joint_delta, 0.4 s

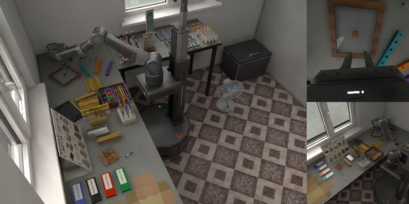R joints 29 67 43 -5 66 29, 645 -419 85, 2 -10 -99, -83 -56 4, 35. Torso joints 415. Base. Camera 735 1463 1514, -28 -63 -72, -90 43 -2

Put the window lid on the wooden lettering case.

R526593334526546408500 B500500500
